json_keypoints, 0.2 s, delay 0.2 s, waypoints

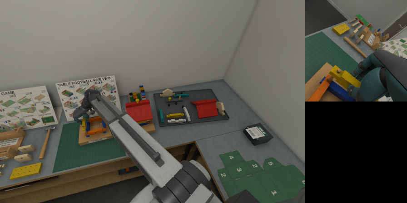R 728 175 144, 1 2 -100, 32 95 2, 13, tips 15 34 121, 24 61 123, 6 61 123, -8 29 64, -17 31 56. Base. Head -36 46. Camera 19 125 912, 56 -40 -72, -58 -81 0
{"arm": {"points": [727.3, 172.7, 264.4, 723.1, 159.6, 144.1, 733.5, 190.6, 144.8], "thumb": [15.4, 33.6, 121.3], "index": [24.0, 61.4, 122.5], "middle": [6.4, 61.1, 122.8], "ring": [-7.5, 28.6, 64.3], "little": [-17.2, 30.6, 56.3]}, "base": [0.0, 0.0, 0.000], "head": [-0.622, 0.808]}

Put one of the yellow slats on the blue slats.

{"arm": {"points": [727.2, 172.8, 230.8, 724.9, 165.2, 110.6, 731.5, 184.9, 111.1], "thumb": [17.4, 52.5, 113.3], "index": [22.0, 50.4, 119.5], "middle": [5.6, 49.6, 117.9], "ring": [-8.5, 28.6, 62.3], "little": [-16.8, 30.6, 56.5]}, "head": [-0.620, 0.809]}
